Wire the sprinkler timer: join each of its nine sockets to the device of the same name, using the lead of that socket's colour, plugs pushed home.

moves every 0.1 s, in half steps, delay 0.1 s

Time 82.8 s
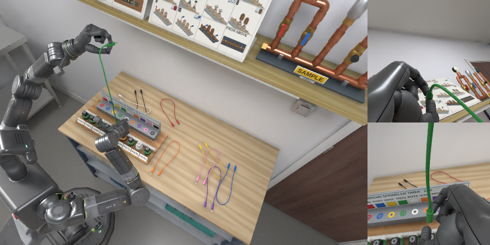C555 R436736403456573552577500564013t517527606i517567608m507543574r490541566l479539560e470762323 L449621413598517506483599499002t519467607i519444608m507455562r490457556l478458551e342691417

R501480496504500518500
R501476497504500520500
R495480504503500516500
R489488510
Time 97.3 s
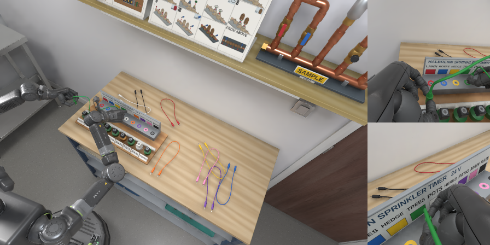C555 R428770448495575567600498510002t517535606i519557608m507545563r490543556l478542551e436765347 L372748442566572477467500406002t518467607i519445609m507455562r490457556l478458551e267735391

L501500497
hold
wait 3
R503496497 L503496497
hold
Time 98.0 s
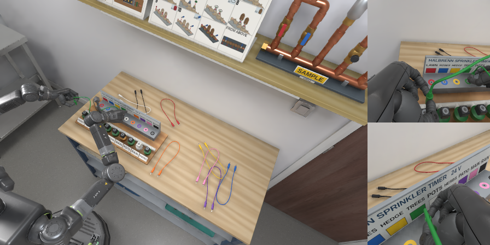C555 R428771448495575566600498510002t517535606i519557608m507545563r490543556l478542551e436765346 L372748442565572477467500406002t518467607i519445609m507455562r490457556l478458551e266735391

L503498497
hold
hold
Lt499488494
R501500497499500498500
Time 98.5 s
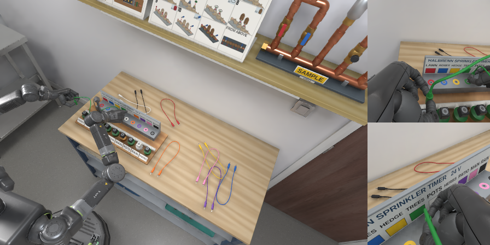C555 R428770447495575566600498510002t517535606i519557608m507545563r490543556l478542551e437765346 L373748442565572477467500406002t518467607i519445609m507455562r490457556l478458551e267735391

R499504498501500496500
R499506496503500495500
R499506496
R501506497501500497500
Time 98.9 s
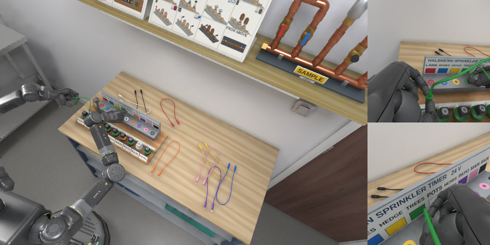C555 R428771448497574567599495510002t517535606i519557608m507545563r490543556l478542551e437766346 L373748442565572477467500406002t517467607i519445609m507455562r490457556l478458551e267735391

R501506497
R501506497
hold
R501502497
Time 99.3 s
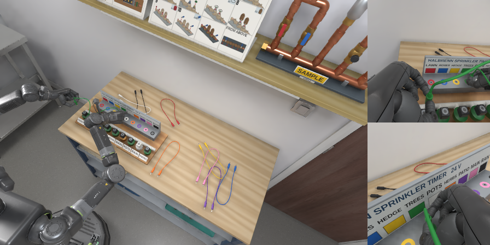C555 R428773447498574567599494510002t518535606i519557608m507545563r490543556l478542551e437767346 L373748442565572477467500406002t517467607i519445609m507455562r490457556l478458551e267735391

hold
hold
hold
R501506497499500498500t502515492i503487492
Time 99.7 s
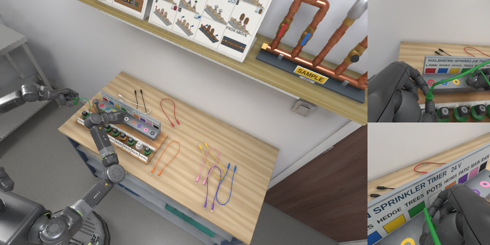C555 R428773447498574567599494510002t518535606i519557608m507545563r490543556l478542551e437767346 L373748442565572477467500406002t517467607i519445609m507455562r490457556l478458551e267735391

R499512498499500496500t503520487i504482487
R499516498499500496500t502521487i504481487
R500516500t502522486
R502518499
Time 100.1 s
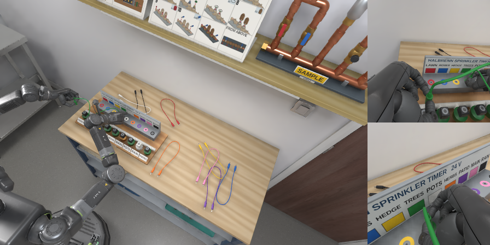C555 R428775447499574567599492510002t519535606i519557608m507545563r490543556l478542551e436768346 L373748442565572477467500406002t517467607i519445609m507455562r490457556l478458551e267735391

R503522501
R503524501
R503522501e500502500
L501496497
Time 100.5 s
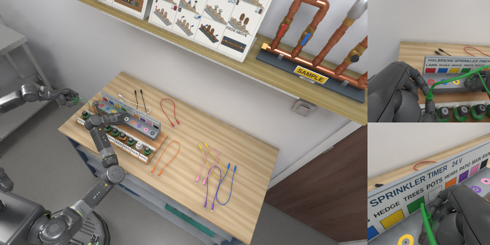C555 R428777448499574567599492510001t520535606i519557608m507545563r490543556l478542551e436769345 L373749442565572477467500406002t517467607i519445609m507455562r490457556l478458551e267736392

R502508499
hold
hold
hold
R502504499t500512494i502489494 L506496498500496500500
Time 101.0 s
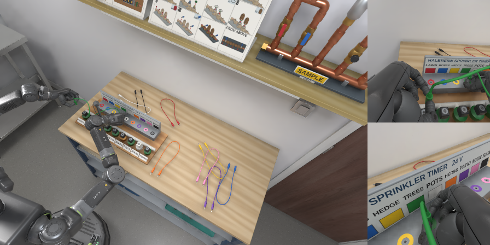C555 R428778448499574567599492510001t520535606i519557608m507545563r490543556l478542551e437769345 L373748442565572477467500406002t517467607i519445609m507455562r490457556l478458551e267735392

R501500497t500500501i500499500 L509494497502492499500
R503498495t500499500i500501500 L516492497502484499500
R502496493t500498500i499502500 L518492496501476502500
R503494484t500497500i499503500 L523488494501468502500
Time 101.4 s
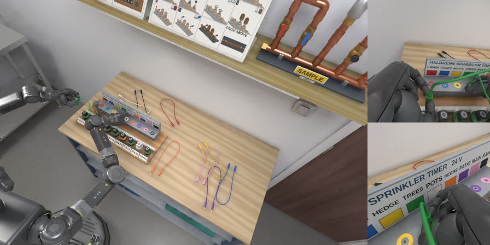C555 R428778447499574567599492510003t520534607i520558608m507545563r490543556l478542551e437769345 L375748443567572483475500403002t517467607i519445609m507455562r490457556l478458551e267734391

R503486476t500497501i499503500 L529486492501464502500
R505474469t498493500i498508500m500499504r500500503l501498502 L531486492501462502500
R503464465t498495500m500498507r500499504l500499503 L530488494501462502500e547464503
R505452463500498500500m500498507r500498507l501498506 L530486496501462502500
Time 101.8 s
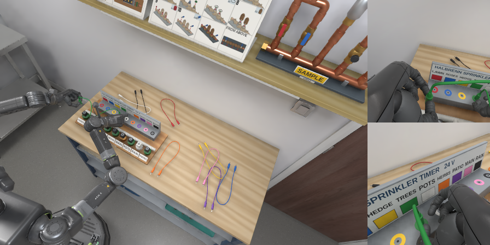C555 R429775443499574567599492510011t519528607i518564608m507545565r490542558l478541552e439769343 L380745442568573500500500400002t517467607i519445609m507455562r490457556l478458551e273728392

R502444461501494502500m499500506l500499503 L530486496501462502500
R500440462501488502500m499500505r500501503e530478484 L530486494501462502500
R495446460501480502500r500500502l500500502 L528492495501462504500
R494454458501474502500m500500502r500500502 L522504491501468502500t502489494i503514489
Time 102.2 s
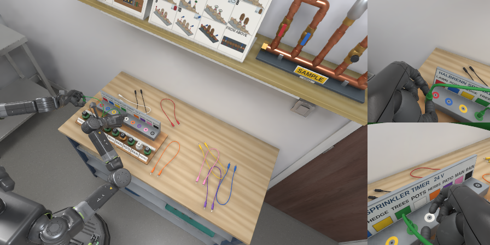C555 R429764435495574567598493516014t518526607i518567608m506543573r490541563l478540556e445766341 L386743443565574519527501404002t517467607i519445609m507455562r490457556l478458551e284721392

R493468458499468504500 L515524489501474502500
R491472459499464504500r500500501l501500502 L506546487501484502500
R488472458501464504500r500499501 L499562485500490500500
R488472458501464504500 L496570487e501526508
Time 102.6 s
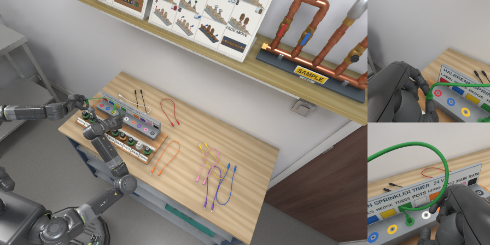C555 R426757427478574564592495538014t518526607i517567608m506543574r490541565l478540559e453766334 L389750441560575529542502409002t518467607i519445609m507455562r490457556l478458551e293721392

R488474458499464504500l500499501 L494570489
R490474457499464503500 L496558493
R488472458499464503500e530494465 L497546497
R488472458499464504500 L497528499
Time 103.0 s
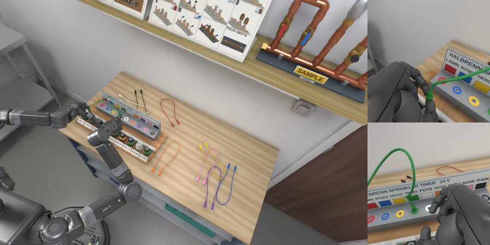C555 R424752418460573556580497560014t518526607i517567608m506543574r490540566l478539560e460766326 L388763439560574530543502410002t518467607i519445609m507455562r490457556l478458551e292726394

R488472458499464504500 L497518499
R489476461499468503500
R491478467499472503500
R492484475499480503500
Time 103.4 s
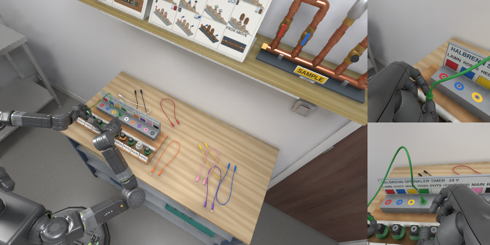C555 R421747409447572544563499577014t518526607i517567608m506543574r490540566l478539560e464765320 L388767440560574530543502410002t518467607i519445609m507455562r490457556l478458551e292729394

R495490485499486503500
R496494493
hold
hold
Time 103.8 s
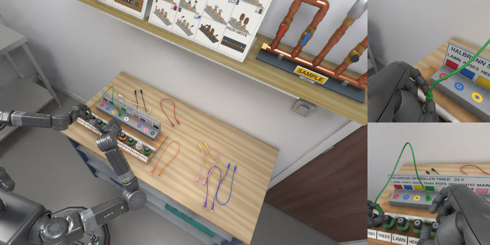C555 R420745406442572539556501583014t518526607i517567608m506543574r490540566l478539560e466765318 L388767440560574530543502410002t518467607i519445609m507455562r490457556l478458551e292729394

hold
hold
R496498499 L497498499
L496498499
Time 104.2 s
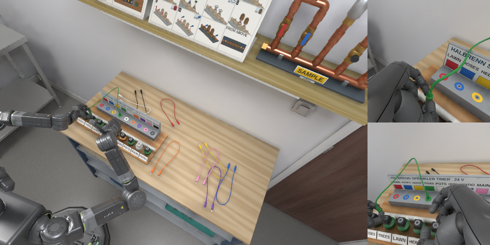C555 R420745406442572539556501583014t518526607i517567608m506543574r490540566l478539560e466765318 L388767440560574530543502410002t518467607i519445609m507455562r490457556l478458551e292729394

hold
hold
L497498499
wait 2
L497502497
L498504494499500503500
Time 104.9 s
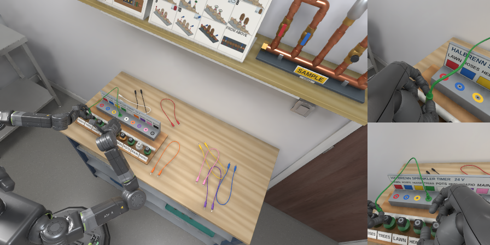C555 R420745406442572539557501582014t518526607i517567608m506543574r490540566l478539560e465765318 L388767440560574530543502410002t518467607i519445609m507455562r490457556l478458551e292729394

L498506494
L499504496
L497506499
L497506499
